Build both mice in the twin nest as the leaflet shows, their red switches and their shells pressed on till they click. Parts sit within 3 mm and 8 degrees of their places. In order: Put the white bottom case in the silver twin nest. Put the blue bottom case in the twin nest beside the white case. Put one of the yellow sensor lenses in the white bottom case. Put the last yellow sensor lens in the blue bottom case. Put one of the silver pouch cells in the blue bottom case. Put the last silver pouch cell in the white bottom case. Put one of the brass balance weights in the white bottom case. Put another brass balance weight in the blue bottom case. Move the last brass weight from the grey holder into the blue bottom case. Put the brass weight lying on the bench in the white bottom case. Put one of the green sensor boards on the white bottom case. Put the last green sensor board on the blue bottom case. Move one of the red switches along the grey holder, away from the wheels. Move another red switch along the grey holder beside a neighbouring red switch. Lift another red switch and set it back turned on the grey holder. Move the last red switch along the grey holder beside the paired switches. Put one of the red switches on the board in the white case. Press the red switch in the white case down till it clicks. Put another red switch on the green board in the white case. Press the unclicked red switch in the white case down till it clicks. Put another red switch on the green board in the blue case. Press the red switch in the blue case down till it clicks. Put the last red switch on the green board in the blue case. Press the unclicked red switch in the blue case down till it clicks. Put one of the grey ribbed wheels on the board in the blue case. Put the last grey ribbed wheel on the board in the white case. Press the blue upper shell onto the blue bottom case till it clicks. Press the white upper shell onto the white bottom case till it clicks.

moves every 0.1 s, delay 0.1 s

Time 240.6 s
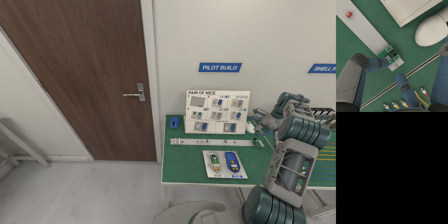C541 R645655378500600504600500506025t500478658i624500639m500522658r376500638e606580316

R499505502
R499501500
hold
hold
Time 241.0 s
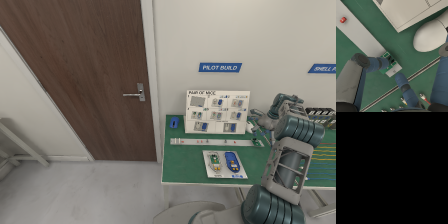C541 R644658380500600504600500506025t500478658i624500639m500522658r376500638e606582318

R499508501498499500500
R498516502497498500500
R498521502497498500500
R499519501498499500500
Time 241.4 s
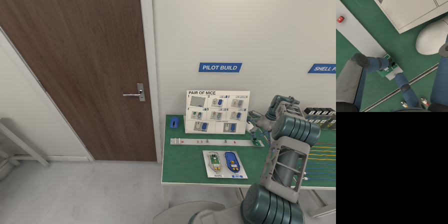C541 R644663380500600501600500508025t500478658i624500639m500522658r376500638e606583319

R500515500
R500510500
R500505499
hold
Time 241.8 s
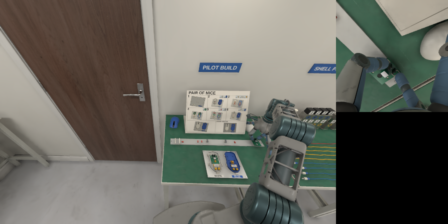C541 R644669380500600500600500508025t500478658i624500639m500522658r376500638e606586322

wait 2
Rt500505500m500495500
hold
Rt500506500m500495500
Rt500506500m500495500
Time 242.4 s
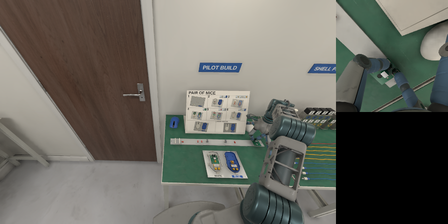C541 R644669380500600500600500508018t500481658i624500639m500519658r376500638e606586322

Rt500506500m500495500
Rt500501499m500498499
Rt500503497i499500501m500494496r501500501
Rt500504497i496500504m500492495r504500504
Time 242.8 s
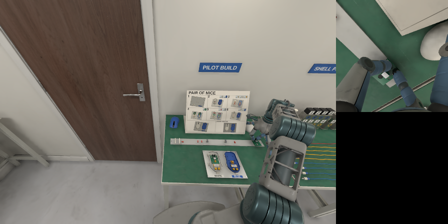C541 R644669380500600500600500508012t500486658i624500639m500516659r376500638e606586322

Rt500505498i494500505m500493497r506500506
Ri494500505r507500506
Ri495500504
Ri494500505m500493497r503500503
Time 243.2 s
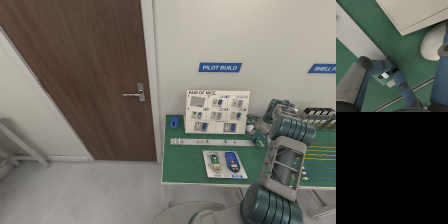C541 R644669380500600500600500508011t500486657i618500643m500516657r382500643e606586322

hold
R500493500
R501482498i500500499r501500501
R504476488500502500500
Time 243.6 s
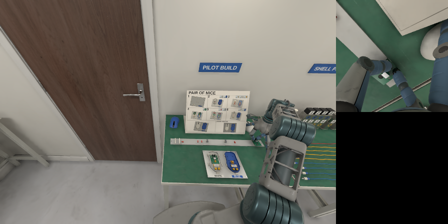C541 R644668380500600500600500508011t500486657i613500648m500516658r385500646e606586321

R508480472500505500500e502484475
R498487463500506500500e498480466
R476494463500504500500
R456498470500502500500
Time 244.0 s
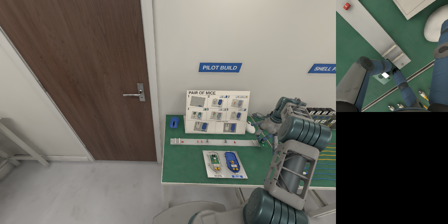C541 R645660371500600501600500502011t500486657i614500647m500516658r385500646e605579312

R447500477
R445500481
R445500482499500501500
R445500482
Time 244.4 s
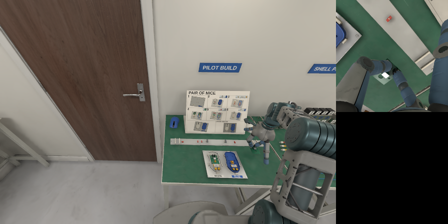C541 R624660360501600501600499501011t500486657i614500647m500516658r385500646e594567299

R445500483
R449501484e481492483
R457503486
R469507489
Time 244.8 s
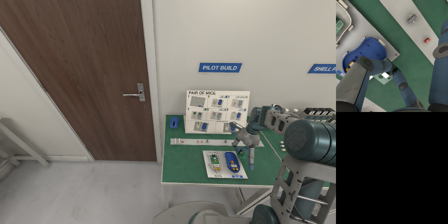C541 R601660352501600500600499501011t500486657i614500647m500516658r385500646e585561290

R480512494
R489511498
R496505499
hold
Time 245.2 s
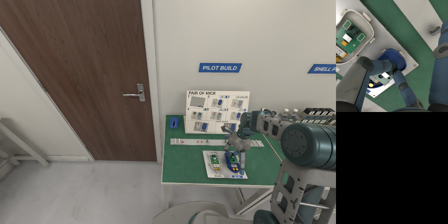C541 R591664349501600500600499501011t500486657i614500647m500516658r385500646e581560289

hold
hold
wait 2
R500501500
R500503499
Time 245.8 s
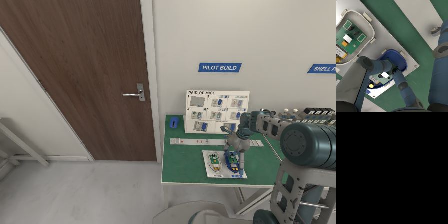C541 R591664349500600500600500501011t500486657i614500647m500516658r385500646e581560289

R500504499
R500504500
R500504500
R500504500
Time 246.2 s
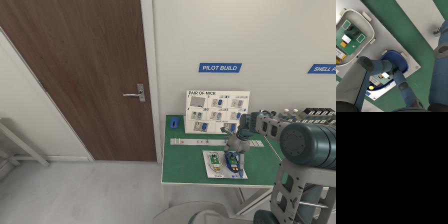C541 R591666349500600500600500501011t500486657i614500647m500516658r385500646e581561290

R500504500
R500504500
hold
hold
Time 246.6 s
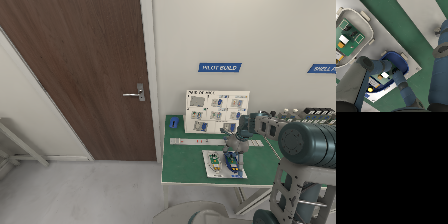C541 R591668349500600500600500501011t500486657i614500647m500516658r385500646e582561290

hold
Rt500502499m500496498
Rt500499500m500499500
Rt500498500m500502500
Rt500496500m500505500
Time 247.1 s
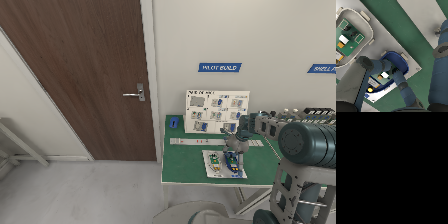C541 R591668349500600500600500501012t500485658i614500647m500516658r385500646e582561290

hold
Rt500497500i502500499m500503500r498500499
Rt500498500i506500495m500501500r495500496
Ri506500495r494500495
